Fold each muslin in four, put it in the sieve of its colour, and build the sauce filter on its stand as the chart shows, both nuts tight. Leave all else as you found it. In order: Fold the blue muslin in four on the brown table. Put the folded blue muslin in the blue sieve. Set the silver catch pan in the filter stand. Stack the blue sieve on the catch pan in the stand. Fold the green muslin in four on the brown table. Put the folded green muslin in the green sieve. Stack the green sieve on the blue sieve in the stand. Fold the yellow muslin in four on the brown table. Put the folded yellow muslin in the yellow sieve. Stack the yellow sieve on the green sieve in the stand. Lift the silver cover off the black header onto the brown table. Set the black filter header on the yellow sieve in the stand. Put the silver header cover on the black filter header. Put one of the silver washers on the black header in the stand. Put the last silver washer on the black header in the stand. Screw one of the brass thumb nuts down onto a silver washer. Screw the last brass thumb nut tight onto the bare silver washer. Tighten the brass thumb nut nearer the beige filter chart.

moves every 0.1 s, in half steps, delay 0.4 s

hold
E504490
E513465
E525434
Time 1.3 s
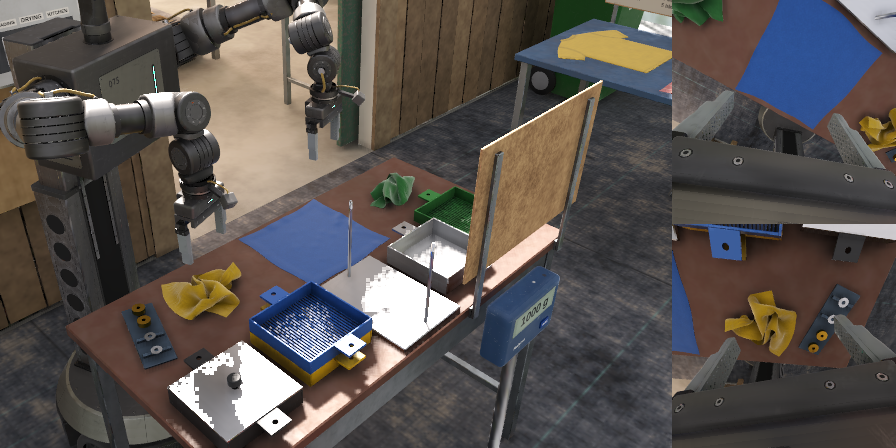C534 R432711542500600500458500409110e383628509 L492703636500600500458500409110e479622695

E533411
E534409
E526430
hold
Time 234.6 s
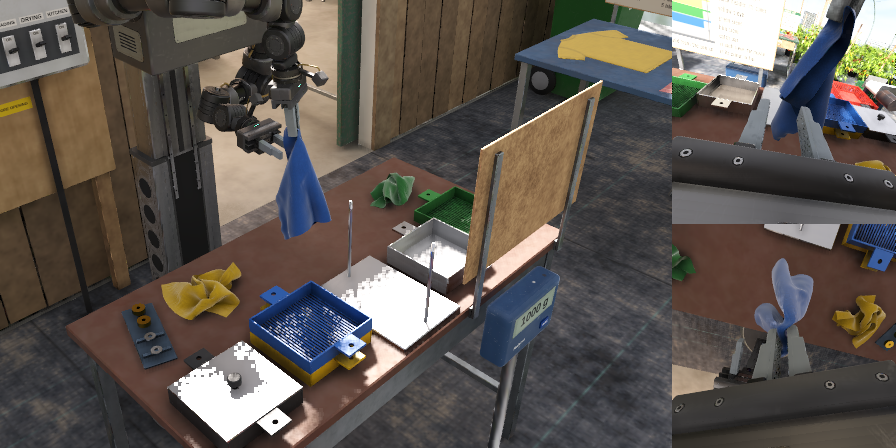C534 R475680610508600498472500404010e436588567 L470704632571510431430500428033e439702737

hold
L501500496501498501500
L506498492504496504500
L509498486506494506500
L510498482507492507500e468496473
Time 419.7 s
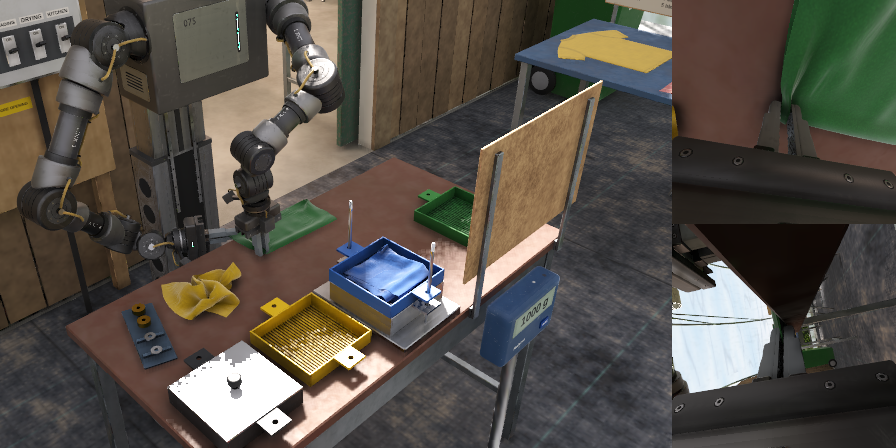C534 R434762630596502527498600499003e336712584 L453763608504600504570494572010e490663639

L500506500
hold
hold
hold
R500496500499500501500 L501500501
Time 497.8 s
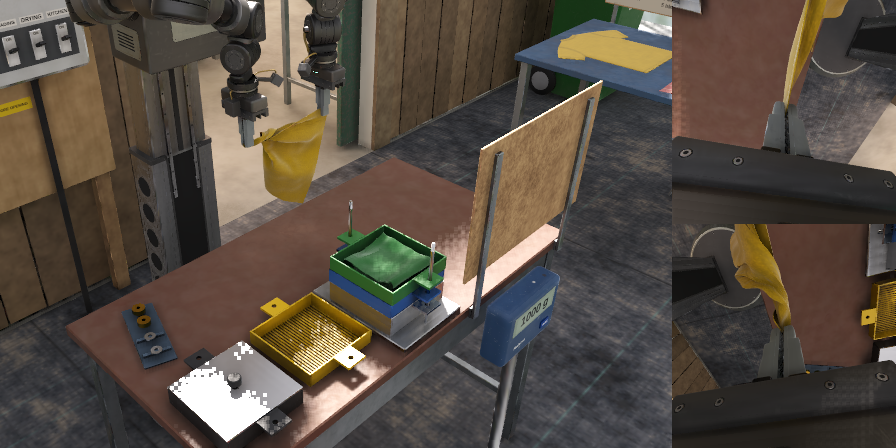C534 R448689613501600501571500430003e429589563 L491689657500600499428501569002e536583677

R541518510526498475500 L524464473
R542520509524498476500 L526466475
R544524507523500477500 L526468475
R547526507523500477500 L526470477
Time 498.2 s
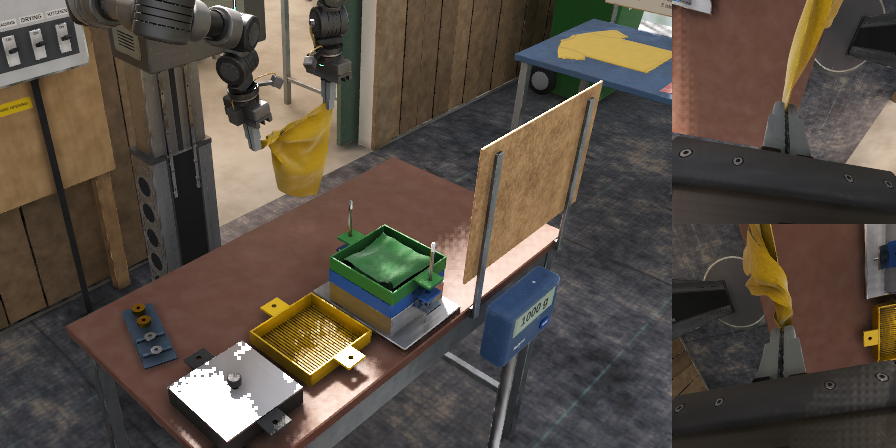C534 R453692614513598514572501430003e421597555 L495682653500600500428500569002e536576681

R549528507523500477500e458568483 L527474479
R551530506521500476500 L527474479
R554532506521500476500 L527474479
R552532504521500476500 L524478482
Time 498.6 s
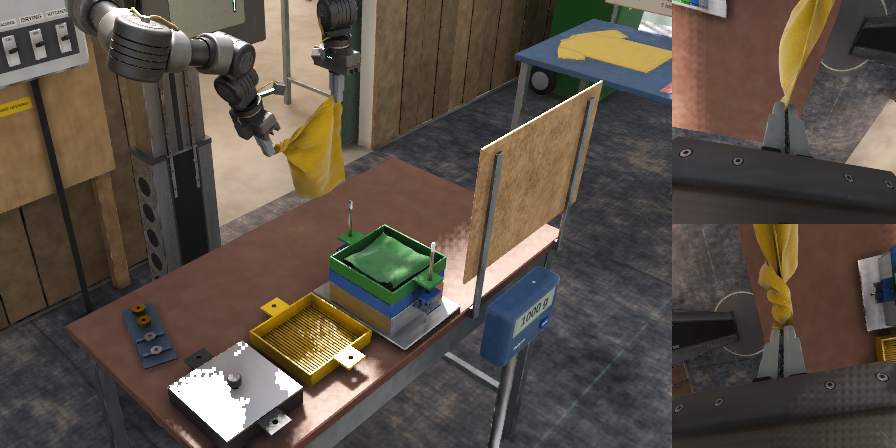C534 R461696616528591530572501431003e411610547 L500675647501600501428500569002e535571684

R544528504520500480500 L521482485
R534522503514500486500 L517488489
R520512503509500492500
hold
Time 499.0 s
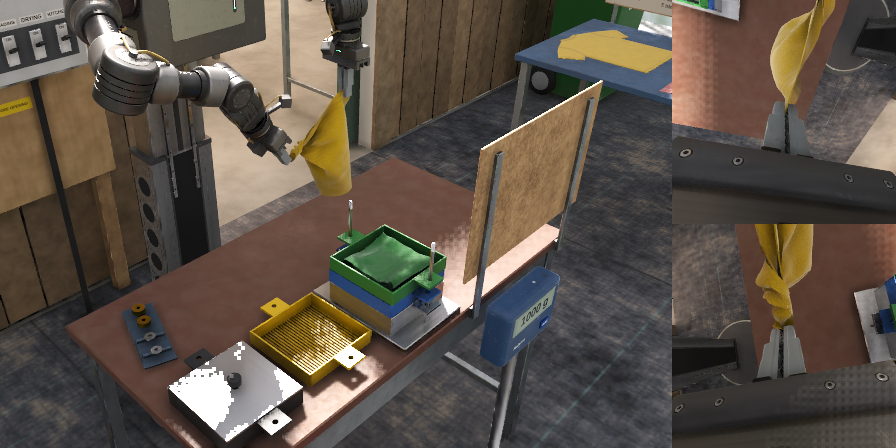C534 R471702617540581543572500431003e403624545 L505670643500600501428500570002e535569686

L501498501
hold
hold
R501498501499502499526
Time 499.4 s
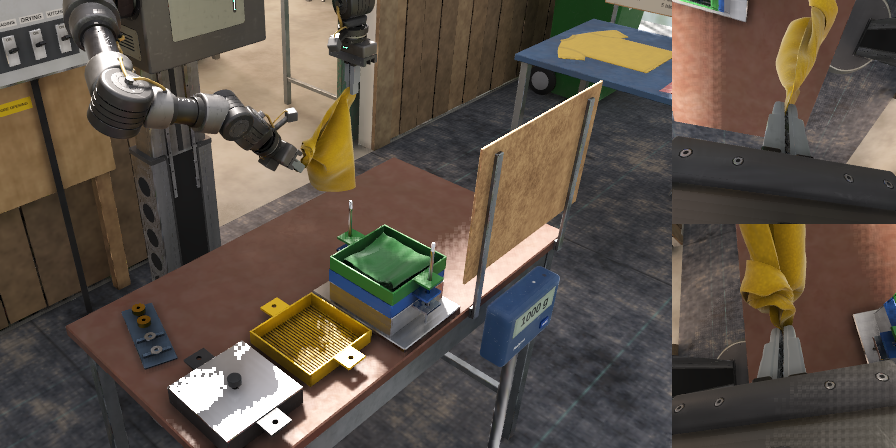C534 R478707618548572551572500431003e400634545 L509668641500600501428500570002e535567687

R503498503
hold
L499500501
hold
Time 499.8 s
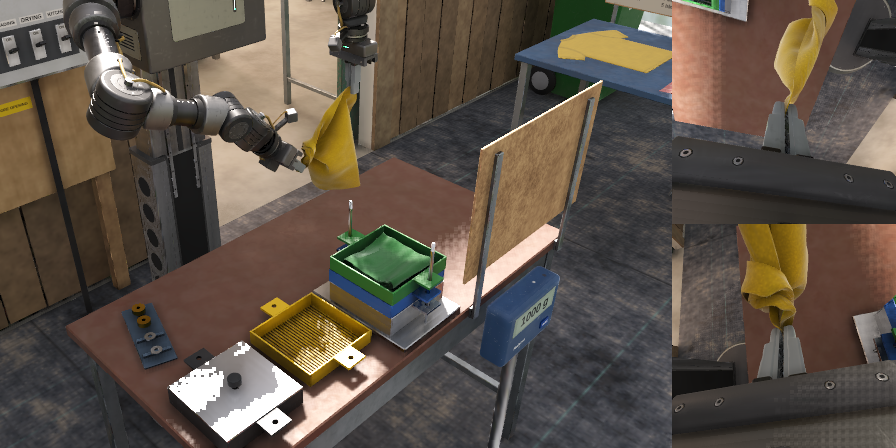C534 R478707618549571551572500431003e400634545 L509667641501600501428500570002e535567687

hold
hold
R492500491504500496500
R483500480510500490500
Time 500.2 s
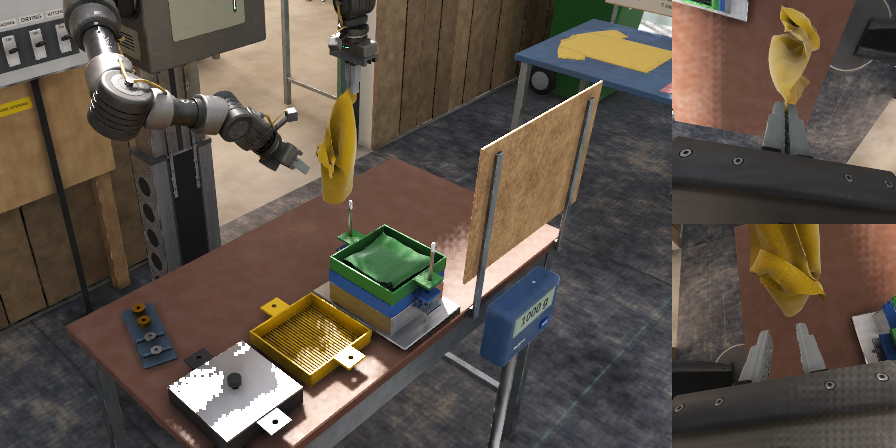C534 R479707618549571550572499430029e400634545 L509667641501600501428500570002e535567687

R470504465518500485500
R463506455524500479500
R462510450524500476500
R463512452526500475500e415532497
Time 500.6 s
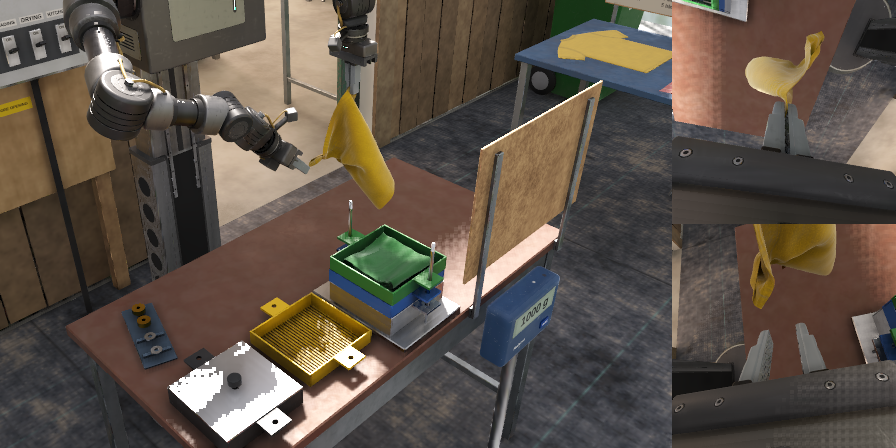C534 R478706618550570551572499430029e399635545 L509667641501600501428500570002e535567687

R468518453526500475500
R470522453526500477500
R477522460520500480500
R482516470516500484500
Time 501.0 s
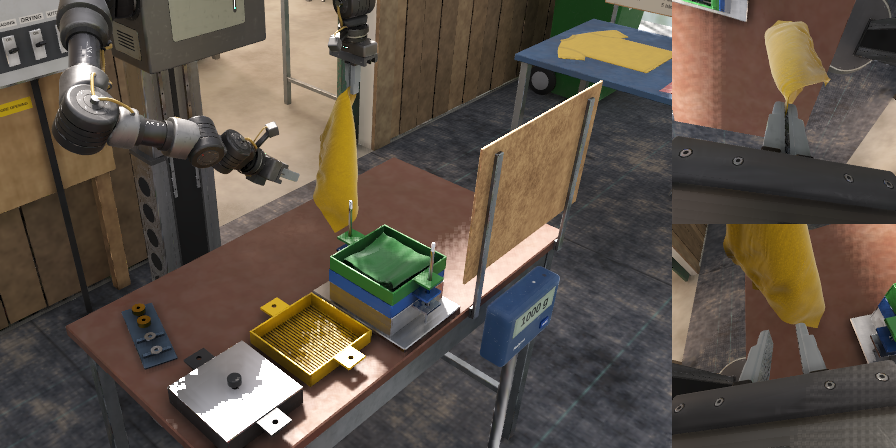C534 R472708610558556560572500430029e381641542 L509667641501600501428500570002e535567687

R490510484
R497504494
hold
hold
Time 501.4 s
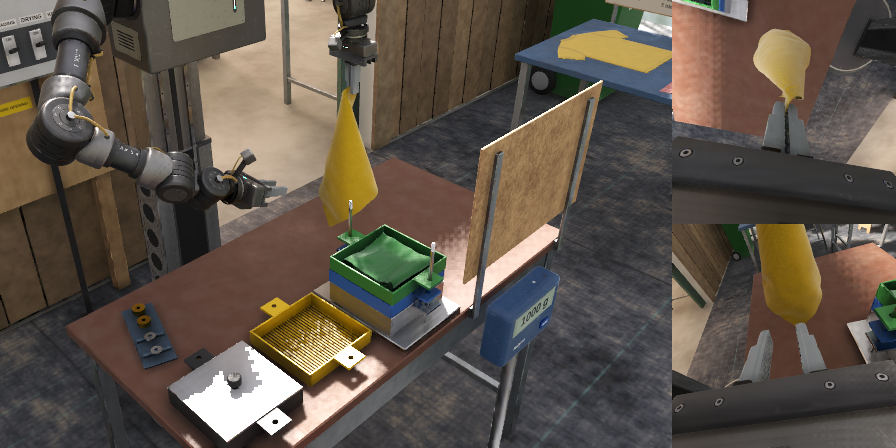C534 R466711601565536567572500430029e370648544 L509667641501600501428500569002e535567687

hold
hold
hold
hold
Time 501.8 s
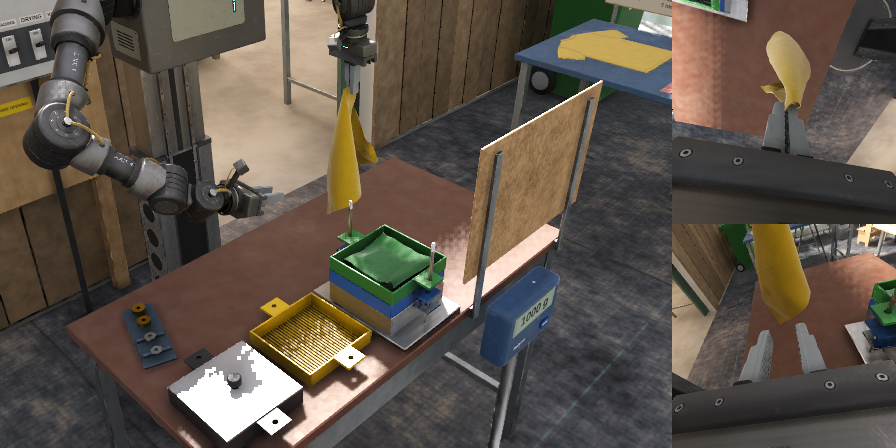C534 R465713599566531568572500430029e368650545 L509667641501600501428500570002e535567687

hold
hold
hold
hold
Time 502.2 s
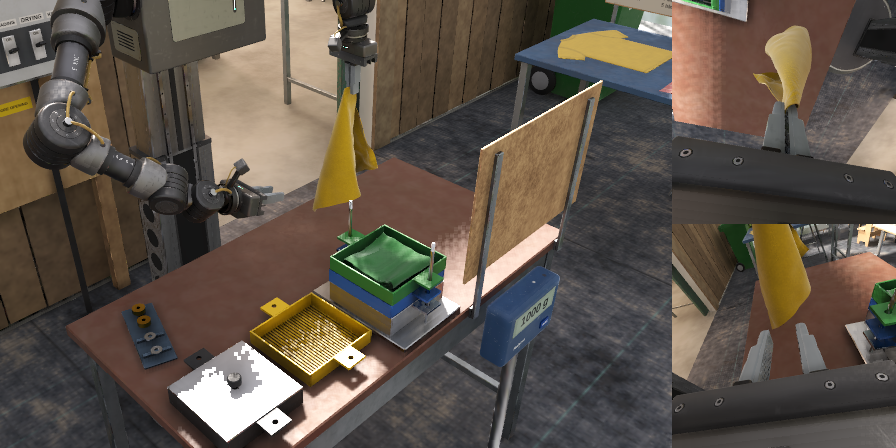C534 R465713599566531568572500430029e368650545 L509667641501600501428500570002e535567687

hold
hold
hold
hold
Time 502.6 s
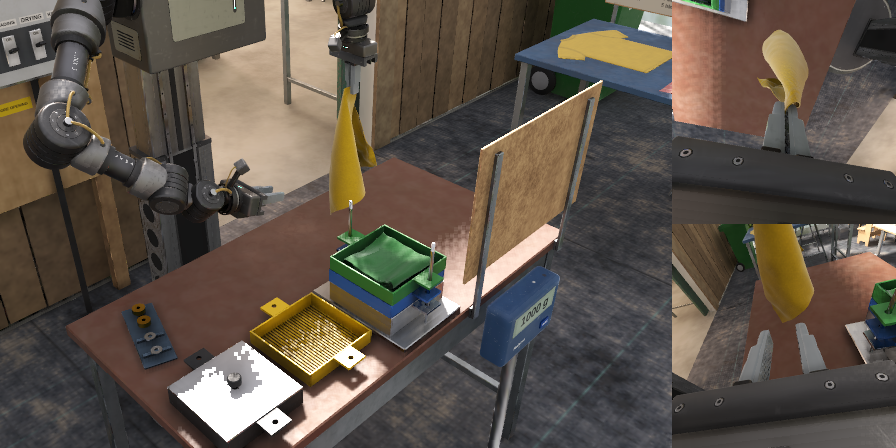C534 R465713599566531568572500430029e368650545 L509667641501600501428500570002e535567687

hold
hold
hold
hold
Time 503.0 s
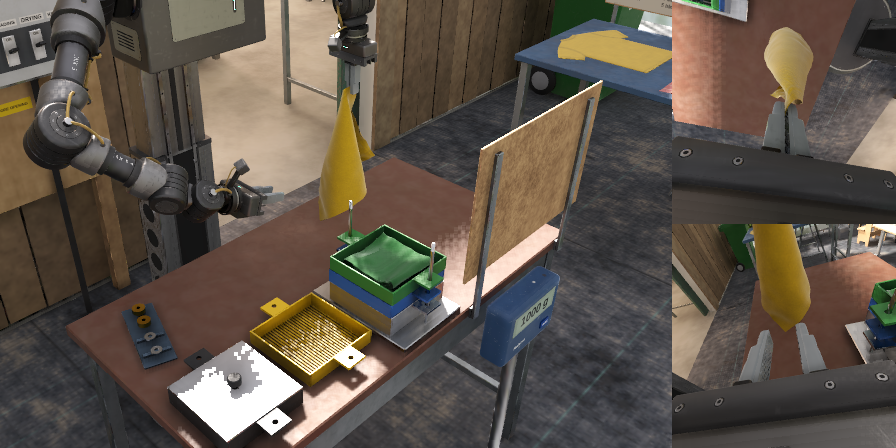C534 R465713599566531568572500430029e368650545 L509667641501600501428500570002e535567687

hold
hold
hold
hold
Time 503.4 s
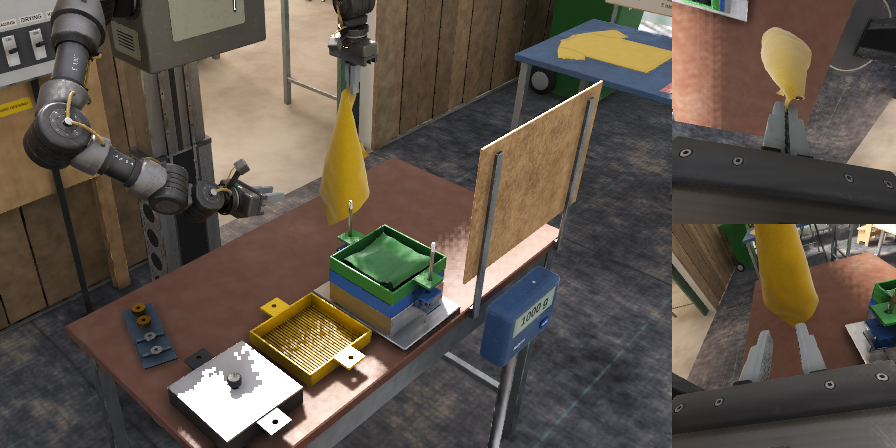C534 R465713599566531568572500430029e368650545 L509667641501600501428500570002e535567687

hold
hold
hold
hold
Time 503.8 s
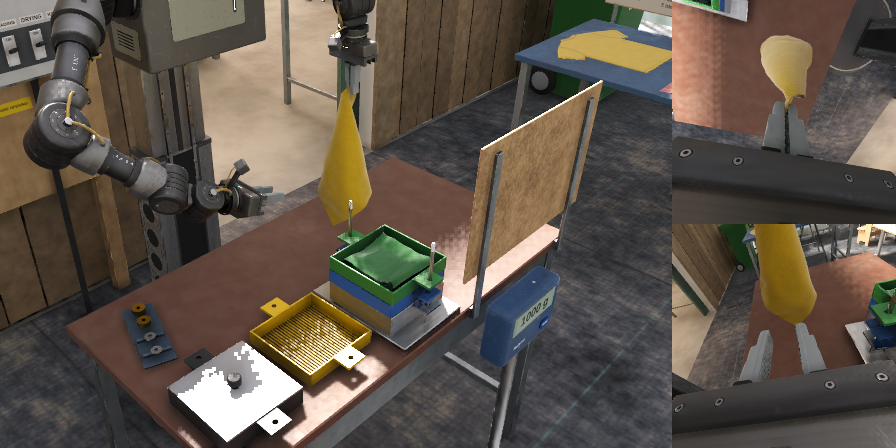C534 R465713599566531568572500430029e368650545 L509667641501600501428500570002e535567687

hold
hold
hold
hold
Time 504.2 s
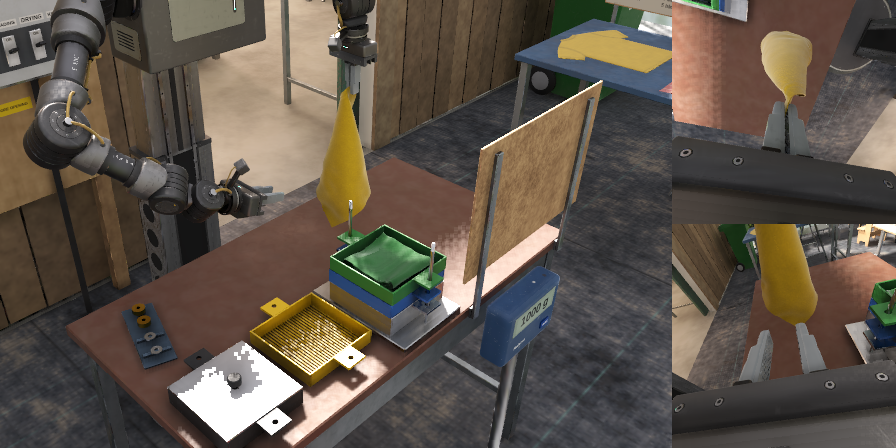C534 R465713599566531568572500430029e368650545 L509667641501600501428500570002e535567687

hold
hold
hold
hold
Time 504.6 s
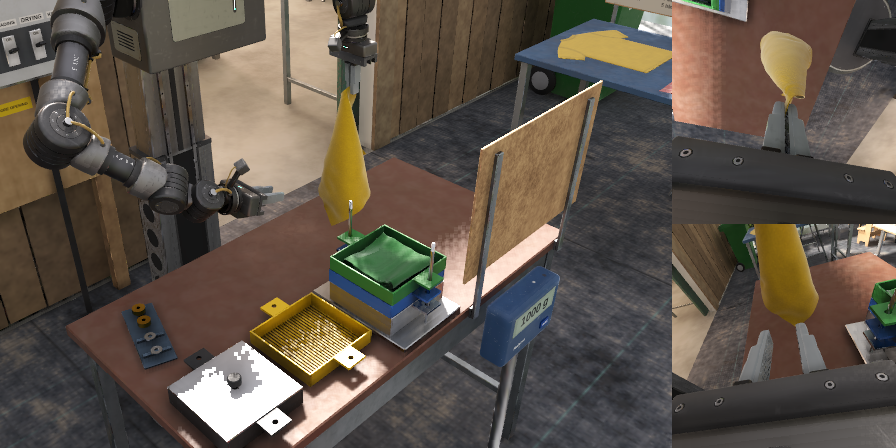C534 R465713599566531568572500430029e368650545 L509667641501600501428500570002e535567687

hold
hold
hold
hold
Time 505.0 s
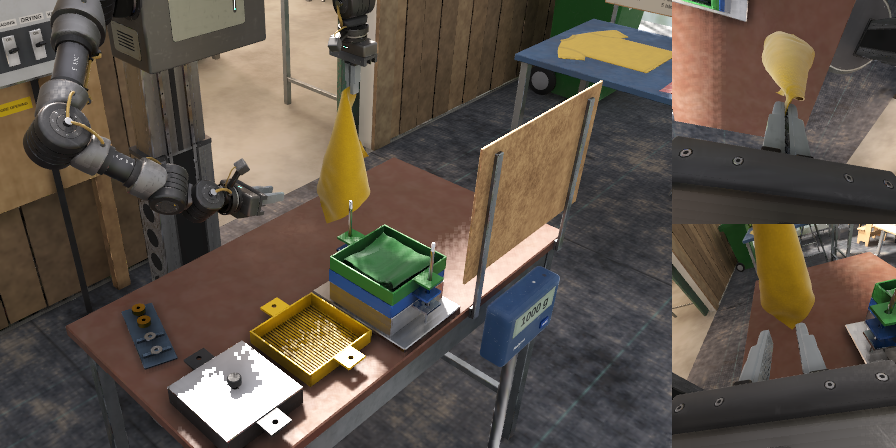C534 R465713599566531568572500430029e368650545 L509667641501600501428500570002e535567687

hold
hold
hold
hold
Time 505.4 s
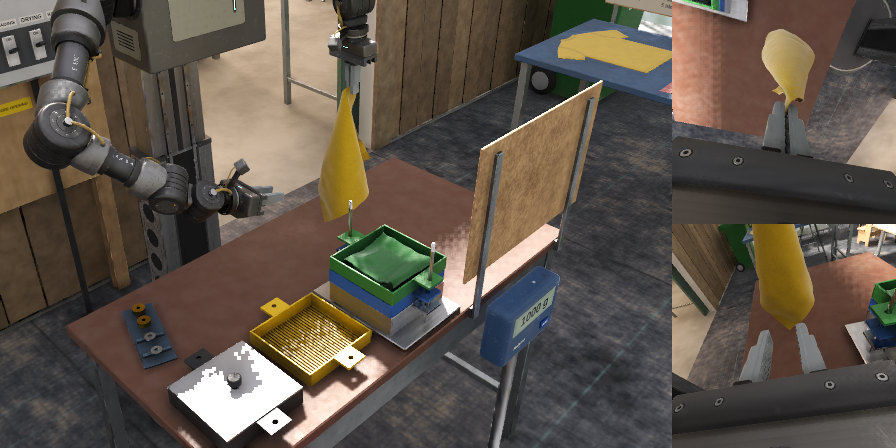C534 R465713599566531568572500430029e368650545 L509667641501600501428500570002e535567687

hold
hold
hold
hold
hold
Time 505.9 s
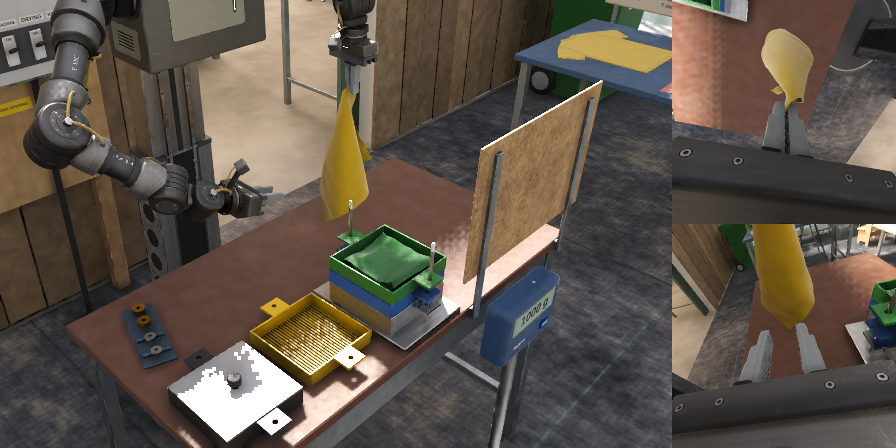C534 R465713599566531568572500430029e368650545 L509667641501600501428500570002e535567687

hold
hold
hold
hold
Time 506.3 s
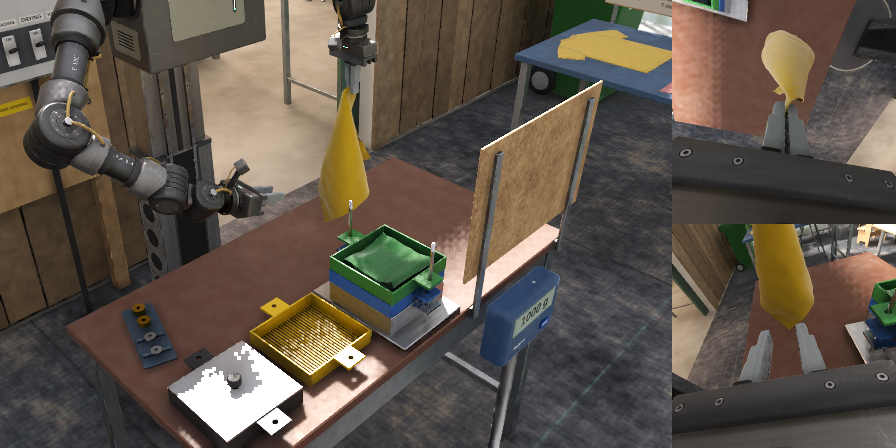C534 R465713599566531568572500430029e368650545 L509667641501600501428500570002e535567687

hold
hold
hold
hold
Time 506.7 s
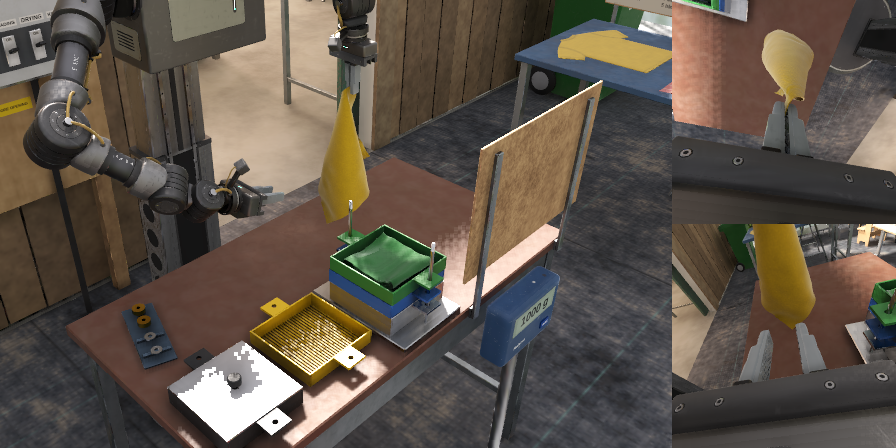C534 R465713599566531568572500430029e368650545 L509667641501600501428500570002e535567687

hold
hold
hold
hold
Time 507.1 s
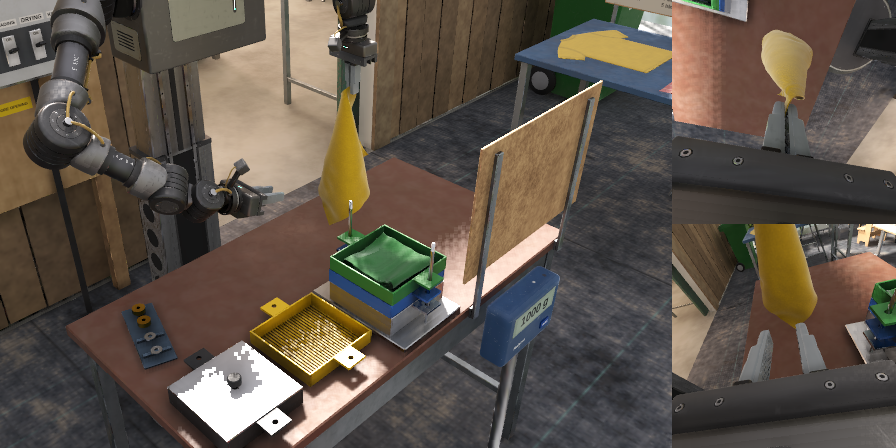C534 R465713599566531568572500430029e368650545 L509667641501600501428500570002e535567687

hold
hold
hold
Re504496499
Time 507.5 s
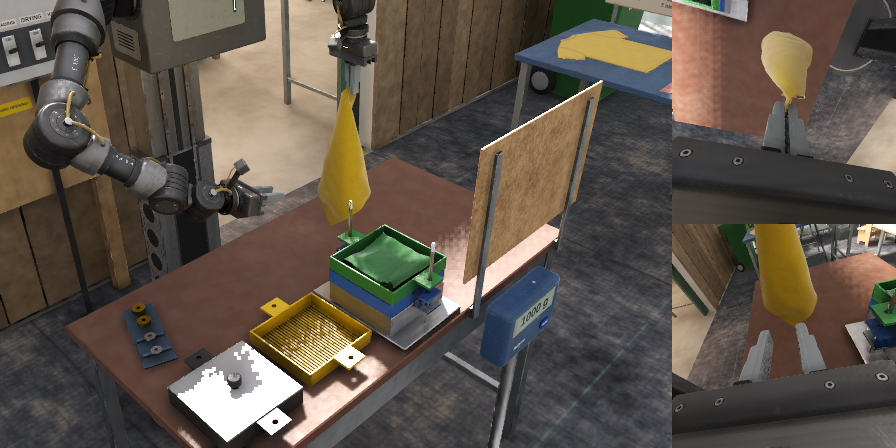C534 R465713599566531568572500430029e368650545 L509667641501600501428500570002e535567687

Re514486494
Re521478490
Re527476490 Le496494499
R501500501500502500500e525478492
R503498503500504500500e516484496 L503498497500496500500
